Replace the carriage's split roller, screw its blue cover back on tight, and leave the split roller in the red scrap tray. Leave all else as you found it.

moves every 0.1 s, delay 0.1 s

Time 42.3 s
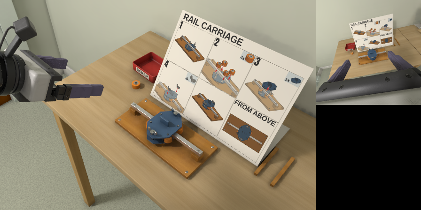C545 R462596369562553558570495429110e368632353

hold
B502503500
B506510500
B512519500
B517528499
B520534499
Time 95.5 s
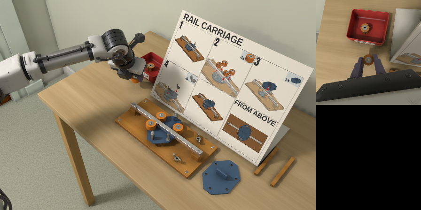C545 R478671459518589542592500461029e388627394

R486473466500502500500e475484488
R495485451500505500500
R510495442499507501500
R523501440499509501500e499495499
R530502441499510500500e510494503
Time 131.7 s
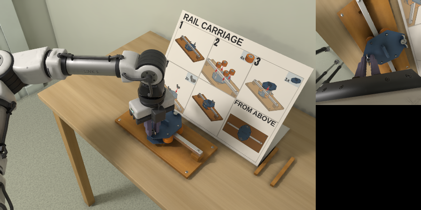C545 R495670394499600500595501530013e405619397

R500501501500561500500e500514503
R500501501500561500500e500511502
R500501501500560500500
R501501501500556500500e501511502
R501501501500537500500
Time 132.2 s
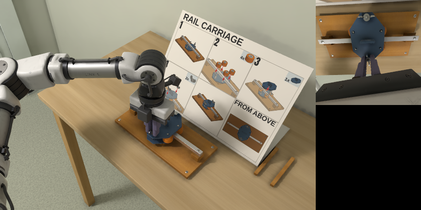C545 R495670394500600500572500431013e406626398

hold
hold
R500501501
R500501501500500500525
hold
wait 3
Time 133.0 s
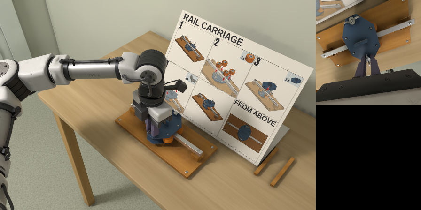C545 R495670395500600500563500422022e406626398

hold
R500499500
R498495500
R494491500
R485492498
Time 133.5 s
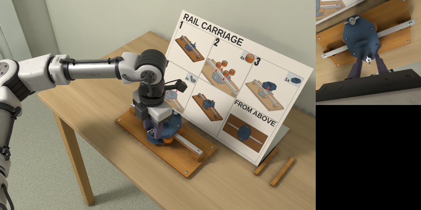C545 R494669395500600500563500422038e405626398

R477497499
R477500506500494500500e475498495
R484500514500487500500e482497496
R495500521500483500500
R507500523500482500500
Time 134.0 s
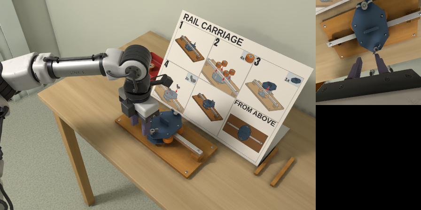C545 R485667398500600500571500430038e397625396

R518501517501482500500
R523500508501482500500
R520500493500483500500e518494502
R514501481500483500500e510491500
R503501472501483499500e501494499
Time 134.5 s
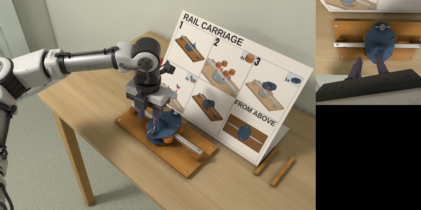C545 R493667401500600499590500456037e405623397

R493500469500483499500e492496498
R483500474499483500500e483497497
R478500484500483500500e479498496
R478500500500483500500e478498495
R482500513499483500500e481498495
